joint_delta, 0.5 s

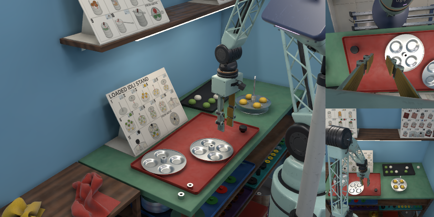R joints 21 14 142 -4 24 -4, 435 -168 913, 0 -3 -100, 24 97 -3, 52. Torso joints 14. Camera -175 1226 1715, 51 -74 -43, -83 -56 -2

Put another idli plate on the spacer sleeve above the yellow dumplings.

R369501527542475529500
